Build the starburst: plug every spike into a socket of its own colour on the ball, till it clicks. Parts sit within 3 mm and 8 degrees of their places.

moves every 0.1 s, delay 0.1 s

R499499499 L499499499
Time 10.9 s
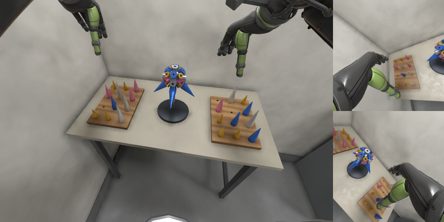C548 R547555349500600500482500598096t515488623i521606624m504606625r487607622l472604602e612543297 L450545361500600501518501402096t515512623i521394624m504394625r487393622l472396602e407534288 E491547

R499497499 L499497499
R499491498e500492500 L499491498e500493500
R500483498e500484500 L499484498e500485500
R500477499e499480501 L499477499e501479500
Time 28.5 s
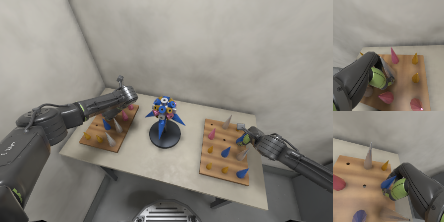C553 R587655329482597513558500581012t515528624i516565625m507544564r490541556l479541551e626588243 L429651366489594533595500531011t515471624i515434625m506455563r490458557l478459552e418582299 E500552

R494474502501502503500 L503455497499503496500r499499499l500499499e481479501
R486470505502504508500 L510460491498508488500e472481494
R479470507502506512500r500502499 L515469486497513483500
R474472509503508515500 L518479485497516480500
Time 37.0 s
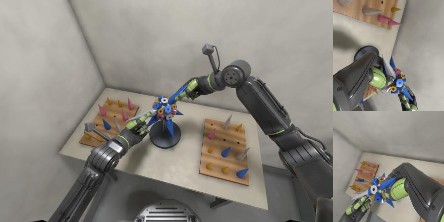C553 R511604347422557474504546589012t516527624i517563625m507545563r490543556l478542550e594599286 L482616334569483571525414456010t514469624i515433626m506455563r490457556l478458551e422625225 E500552

R503493503t500497500i500503500 L490500493t500503500i500497500e504500487
R505491503t501496499i501505500 L484500491t500505500i500496500e501498483
R509488503 L473499487t501508501i500496500m500501505r500502503l501502502e486491479
R513485505t500497500i500502500m500499502r500499502l500499501 L461499484499500501500t501506501i500499500m500501506r500501503l500501503e467482478
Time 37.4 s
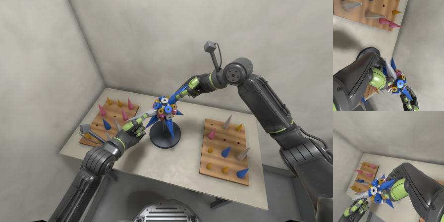C553 R513602349421557475504545589017t516523624i517566625m507545563r490543556l478542550e594598286 L478616332569484571524414456014t514471623i515430626m506455563r490457556l478458551e423625221 E500552

R519480507t499500500i499502500m500499506r500498504l500499503 L456498489498501506500m500500506r500502506l501502505e454476490
R524478507501499499500i498502500r500498506l501498506 L458496499496502512500m500500506r500500504l500501503e451475507
R531490503503498496500t499502500m499500506r500500504l501500504 L472494514493504518500m500500502r500500504
R536505498505497493500t499499500i499504500m499500505r500501503l501500502 L487493528490505523500t500502500i500499500m500500502r500500502l500500502
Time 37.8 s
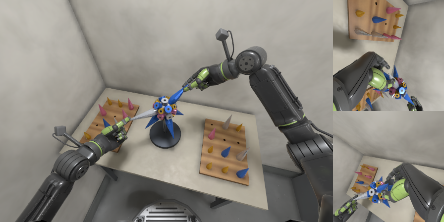C553 R521595352422557475504545589020t516521624i516569625m507543568r490542560l478540554e598593288 L461616328571493570532415459020t515477624i515428626m506456570r490459562l479460556e405615217 E500552

R536517493506496491500m500500505r500500502l500500502 L495493534489505525500m500500502r500500502
R534522490507495490500m500500502 L497493534490505525500r500500502
R532524489508495490500m500500501r500500502 L496495533490505526500m500500502l500500502
R530525488508496489500m500500501r500499502l500500502 L495497533490505526500m500500502r500501501
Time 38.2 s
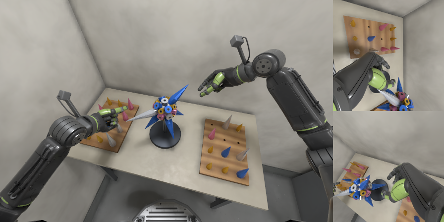C553 R538603349433570477503534594022t515521624i515573625m506543573r490542564l478540557e609592278 L456615343571534562562427469022t515479624i515427626m506457573r490459565l478460558e399610251 E500552

R527527487508495489500 L496501533490505526500r500501501
R525529487508495488500l501500501 L497507533489505525500
R521532487509495487500r500499501l501500501 L497514534489505525500
R516534486510494486500 L497519535490505526500
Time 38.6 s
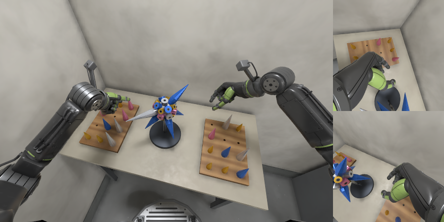C553 R551616345448584482501521598023t515520624i515573625m506543574r490541566l478540559e617592267 L453618358555569548583451475022t515479624i515427626m507457574r490460566l478460559e406603275 E500552

R510533485510494486500l500499501 L497523534490505526500e526482539
R505532485510494486500 L498525533490505525500e529482536
R502528487509495488500 L498524532491505523500
R501523489507496490500 L499522529492505521500
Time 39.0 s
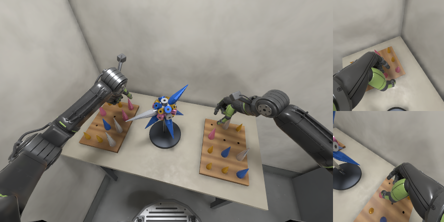C553 R555629340466594491496508600023t515520624i515573625m506543574r490540566l479539560e619593260 L451628370530589533594478474022t515479624i515427626m507457574r490460566l478460559e415597288 E500552

R501516493505497493500 L499517522494503516500
R500510494503498495500 L499511514497502511500
R499504496502499498500 L499505506499501505500
hold
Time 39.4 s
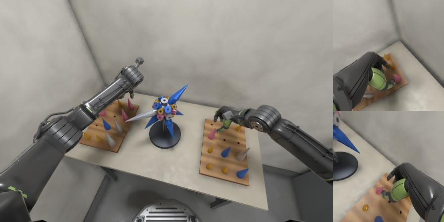C553 R556638336478597498491500600023t515520624i515573625m506543574r490540566l478539560e619594255 L449637381507598521595500470022t515479624i515427626m507457574r490460566l478460559e428591297 E500552

L499500498501500500500
hold
L500499499
hold
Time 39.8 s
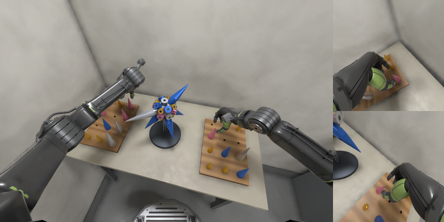C553 R557638337477597498491500600023t515520624i515573625m506543574r490540566l478539560e620594255 L449637381506597522595500470022t515479624i515427626m507457574r490460566l478460559e428592297 E500552

hold
R498499500
hold
hold
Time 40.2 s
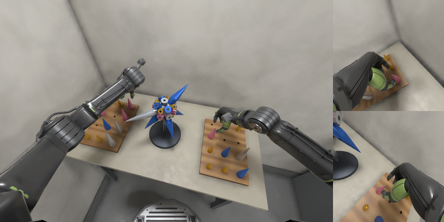C553 R556638337477597498491500600023t515520624i515573625m506543574r490540566l478539560e619595255 L449637381507597522595500470022t515479624i515427626m507457574r490460566l478460559e428592297 E500552

hold
R499505498 L499507499
R499514498 L498515499
R498524499 L499525499
R499531499 L499532499
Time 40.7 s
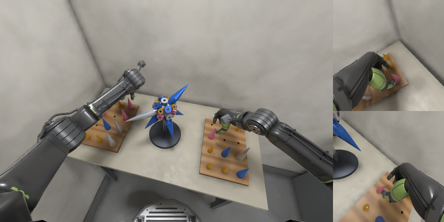C553 R556641337477597498491500600023t515520624i515573625m506543574r490540566l478539560e619596255 L449640381507597522595500470022t515479624i515427626m507457574r490460566l478460559e429593297 E500552

R499532499e493509498 L499533498
R499528499t500504500i500496500 L499528499t500495500i500507500
R500520499500500499500 L499520499
R499512498t500504500 L500512499t500495500i500507500
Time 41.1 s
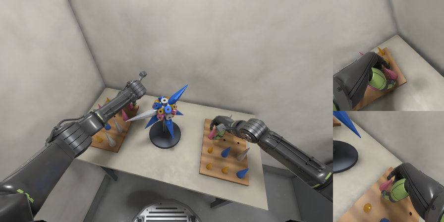C553 R556655337477597498491500600022t515521624i515573625m506543574r490540566l478539560e616600253 L448654381506597522595500470021t515478624i515428626m507457574r490460566l478460559e433597295 E500552

R499505499t500503500i500496500 L499505499t500495500i500507500
Rt500503500 Lt500496500i500507500
Rt500503500i500496500 L499500498t501497499i501505498
Rt500503500i500496500 Lt501492498i502509497m500500498r500500498l501500498
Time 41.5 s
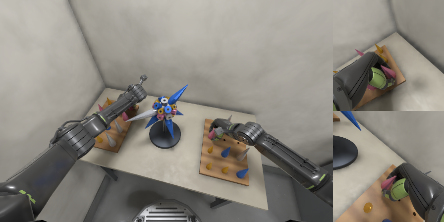C553 R556659337478597498491500600014t515526624i516568625m506543574r490540566l478539560e615602253 L449658381507597522595500470013t515474625i515435627m507457574r490460566l478460559e435598295 E500552

Rt499500500i499500500 Lt501487496i502513495m500500497r500500497
Rt500504499i500496499m500500499r500500499l501500499 Ll501499497
R499497499t500510498i501491498m500500497r500500497l501500497 L499498499t501487497i502514496m500500497r500500497
R499490499t501512497i502488497 L499492499t500487497m500500497r500500497l501500498
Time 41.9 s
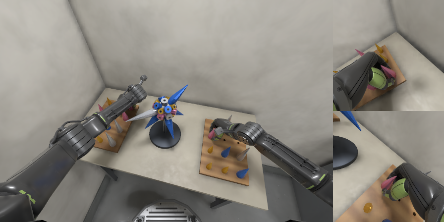C553 R556659337478597498491500600014t515526624i515567625m506543574r490540566l479539560e615602253 L448658381507597522595500470012t515473624i515436625m507456572r490460563l479460557e435598295 E500552

R499480499500500501500m500500497r500500497l501500497 L500484499500500499500m500500497l500500498
R497470499499503505500t501513497i501487497m500500497r500500497l501500497 L500474498499500497500m500500497r500500497l500500498e488492503
R494466498497507511500m500500497r500500497 L501468495498501494500e483490503
R491472498495511517500m500500497r500500497l500500498 L503471491496502487500t502487497m500500497r500499497l500499498
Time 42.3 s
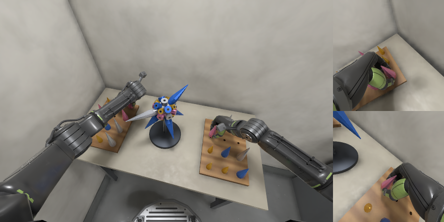C553 R555651337475597497493501600011t515528624i516566625m507543570r490540562l479539556e617599253 L449652380509597521595498470012t514473624i516436625m507456568r490460560l479460555e431596295 E500552

R490481497494513520500m500500497r500500497l500500498 L506477488495502481500
R488486497494514521500 L506482486494502479500m500500497r500499498l500499498
R488487497493514522500m500500497r500501498l500501498 L507484486494503478500
R488487497493514523500 L507485486494503477500
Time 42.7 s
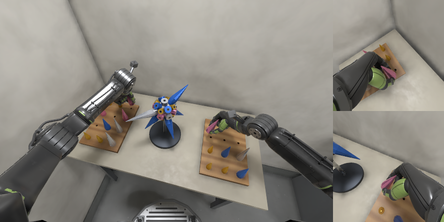C553 R549641336444583497512512599011t515528624i515565626m507543567r491540559l479539553e617600250 L453640375537592513589469468012t515473624i516436625m507456565r490459557l478459552e421596292 E500552

R488487496494514522500 L507485486494502478500m500499498r500499499l500500499
R488487496494514521500m500501498r499501499l500501499 L507485486494502478500
R487487496494514522500 L508485486494503478500
R487488496494514522500 L508486485494503478500
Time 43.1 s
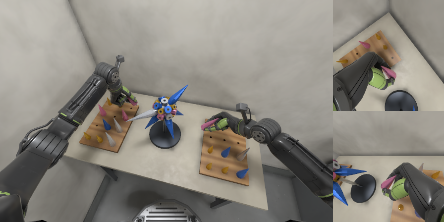C553 R544635335422563503525526593011t515528624i515565626m507544564r491541558l479540552e616603245 L457634370563577506575442468012t515473624i516436625m507455563r490458556l478458551e417597288 E500552

R487488495494514522500m500501499r500501499l500501499 L508486485494503478500e492504493
R487487495494514522500 L508486486494503478500
R486488495493514522500 L508486486494502478500
R486488495493514522500i502487496r500501499 L509487485494502478500
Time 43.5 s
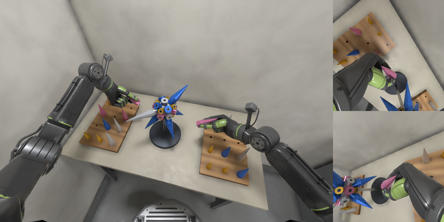C553 R538628334408535517532545583012t515528624i515565626m507545563r490542557l478541551e610609238 L462627363585552497549418471012t515473624i516436625m507455562r490458556l478458551e414599285 E500552

R485488495494514521500 L510487486494503478500
R484488495494514521500 L510487486494503479500
R485488495494513521500 L510488486494503479500
R486489496495512519500 L510490487495502482500
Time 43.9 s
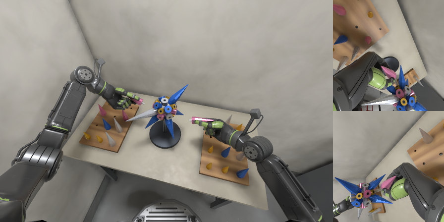C553 R532622333406506535530564570012t515528624i515565625m507545563r490542556l478542551e597618229 L467621357597521490518404478012t515473624i516436625m507455562r490458556l478458551e415604281 E500552

R486490497496510516500 L510491488496502486500
R486493499497507511500 L510493491498501490500
R488496501498504506500 L510496493499501494500
R493498501499502503500 L507498496
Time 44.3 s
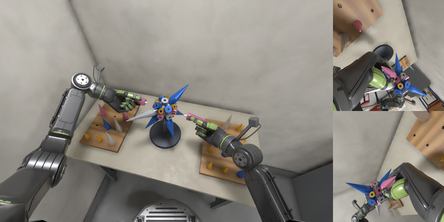C553 R526618332414487549523575561012t515528624i515565625m507545563r490542556l478542551e582625223 L472616353599498487496402483012t515473624i516436625m507455562r490458556l478458551e417607279 E500552

R498499500500500501500
hold
R500499499
hold
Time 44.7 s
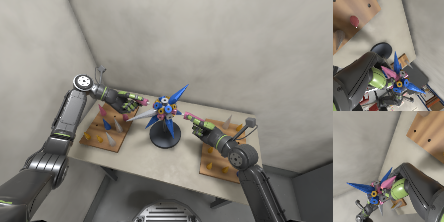C553 R524618333415485550522577560012t515528624i515565625m507545563r490542556l478542551e579626223 L474616352599496486494402484012t515473624i516436625m507455562r490458556l478458551e418608278 E500552

R497497500 L503499498
R494496501500501500500 L506500497
R493496501 L507500497
R493497500500501500500 L507500497500500499500
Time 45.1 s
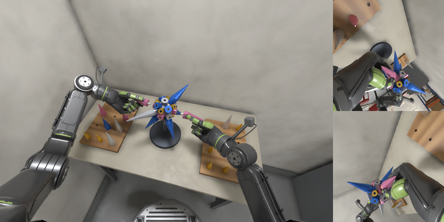C553 R522617333415486551523577560012t515528624i515565625m507545563r490542556l478542551e576627223 L475616351599496486494402484012t515473624i516436625m507455562r490458556l478458551e419609278 E500552

R492498501e493502504 L507499497
R491498503e494502506 L507498496
R492499503e496501506 L507499496t503486496r499499499
R493499502e500500506 L506499497
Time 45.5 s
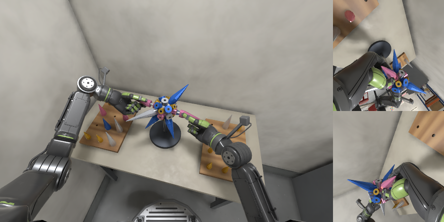C553 R519616335415485551523577560012t515528624i515565625m507545563r490542556l478542551e573627225 L479616350599495486493402484012t515473624i516436625m507455562r490458556l478458551e420610277 E500552

R494499501e502500506 L506499497
R494499501e502500505 L506499496
L504499497
hold
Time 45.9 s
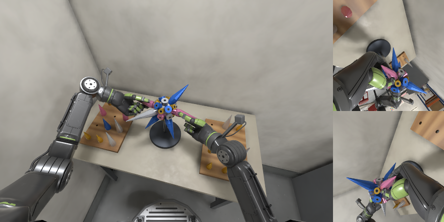C553 R516616335415486551523577560012t515528624i515565625m507545563r490542556l478542551e574627227 L481617349599495486493402484012t516473624i516436626m507455562r490457556l478458551e421611277 E500552

Lt500487497
hold
Rt501517495i503485495m500500501l500500501 Lt501483496i502516495m500500501
R496499500t502527490i505475490r500500501 L503499498t502472490i504526489r500500501l501500501
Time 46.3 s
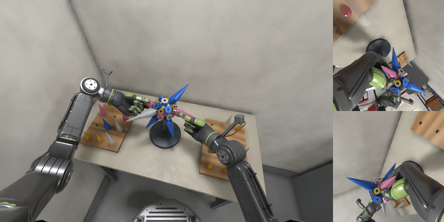C553 R516616335415486551523577560012t515528624i515565625m507545563r490542556l478542551e574627227 L481617349599495486493402484013t516473624i516436625m507455562r490457556l478458551e421611277 E500552

R494499501t503534486i506468485 L506499497t503465486i506533485
R491499503r500501500e496502506 L509499496i504533484
R488499505e496502509 L512499496t506466486i501534484r500500499
R485499504m500500499l500500499e495502510 L515499493t506466486i504534483m500500499l500500499
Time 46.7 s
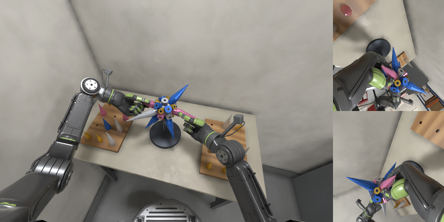C553 R516616336416485552524576560011t514528624i516564625m507545563r490543556l478542551e574627228 L481616350599496488493402483011t512472624i517437625m507455563r490457557l478458552e421611277 E500552

R483499505t505534486e493502510 L516500492
R483499505e491503510 L517500491
Re489503508
R494499500 L512500493
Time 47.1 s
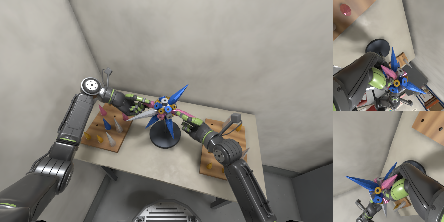C553 R514616337416486552524576560013t514527624i516563624m507545563r490543556l478542551e575628230 L482616349599495488493402483011t512472624i517437625m507455562r490457556l478458551e421611276 E500552

R501498497 L507499495499502500500
R505498496 L503499498
R509499494 L499499499
R510499494 L497499499
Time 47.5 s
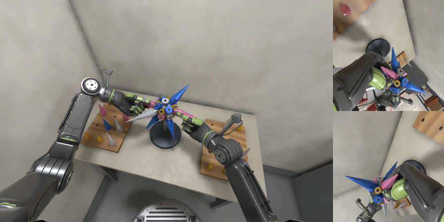C553 R515616336415486551523577560012t514527624i516564625m507545563r490543556l478542551e577627228 L482616349599495487492402484011t511473624i516438625m507455562r490457556l478458551e422611276 E500552

R510499495 L495500500
hold
R505500496
hold
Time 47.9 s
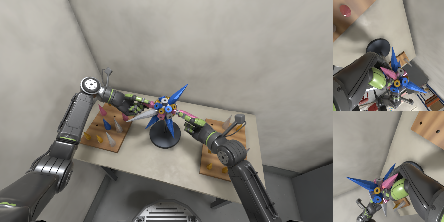C553 R517616335415486551523577560012t513527624i516564625m507545562r490543556l478542551e578627228 L481616349599495486493402484011t511473624i516438625m507455562r490457556l478458551e421611276 E500552

hold
hold
hold
R491499503t506536484i506467484 L501499498t508463484i506534483r500499500
